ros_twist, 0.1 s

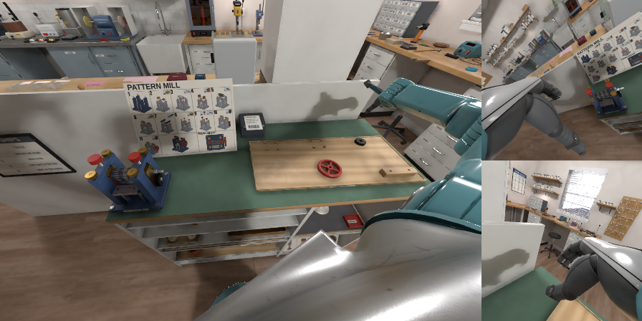R 389 -859 1023, 41 -31 -86, -12 -95 29, 52, tips 15 13 124, 24 81 125, 6 81 125. L 413 230 1322, 0 0 -100, -100 0 0, 96, tips 15 12 123, 21 -106 124, 4 -106 125. Base. Head -30 48. Camera 129 -39 1383, 58 -34 -74, -50 -87 0

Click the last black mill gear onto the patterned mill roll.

right_twist: {linear: {x: -0.107, y: 0.001, z: -0.112}, angular: {x: 0.40, y: 0.57, z: 0.01}}
right_gripper: {position: 0.052}
right_thumb: {thumb_x: 0.000, thumb_y: 0.000, thumb_z: 0.000}
right_index: {index_x: 0.000, index_y: 0.000, index_z: 0.000}
right_middle: {middle_x: 0.000, middle_y: 0.000, middle_z: 0.000}
left_twist: {linear: {x: 0.000, y: 0.000, z: 0.000}, angular: {x: 0.00, y: 0.00, z: 0.00}}
left_gripper: {position: 0.096}
left_thumb: {thumb_x: 0.000, thumb_y: 0.000, thumb_z: 0.000}
left_index: {index_x: 0.000, index_y: 0.000, index_z: 0.000}
left_middle: {middle_x: 0.000, middle_y: 0.000, middle_z: 0.000}
cmd_vel: {linear: {x: 0.000, y: 0.000}, angular: {z: 0.00}}
head: {pan: 0.00, tilt: 0.00}
